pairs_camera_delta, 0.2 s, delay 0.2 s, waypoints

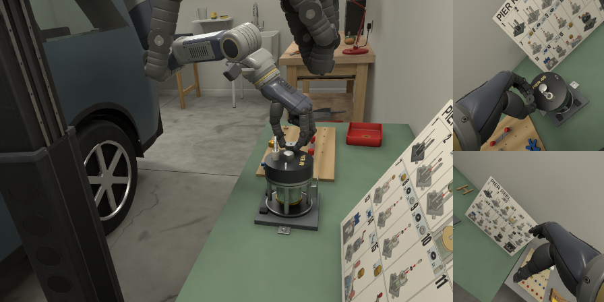R 5 -69 245, 8 90 42, 99 -4 -11, 96, tips 15 -12 123, 21 106 124, 4 106 125, -13 107 122, -28 104 102. L 139 -17 716, 8 90 42, -88 -14 45, 17, tips 16 -30 124, 24 -62 125, 6 -61 125, -9 -41 58, -21 -41 52. Base. Camera 1288, -8 -91 -42

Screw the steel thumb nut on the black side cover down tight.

R: position x=+0 y=+0 z=+0 rotation rx=-0.1 ry=+0.0 rz=+0.0 | L: position x=+1 y=+0 z=+0 rotation rx=+3.0 ry=+34.7 rz=+15.8 grip=-14 thumb thumb_x=+0 thumb_y=-14 thumb_z=-4 index index_x=-1 index_y=+6 index_z=-2 middle middle_x=+0 middle_y=+4 middle_z=-2 ring ring_x=-1 ring_y=-2 ring_z=-2 little little_x=+0 little_y=-1 little_z=-1 | base forward=+0 left=-1 turn_left=+0.0
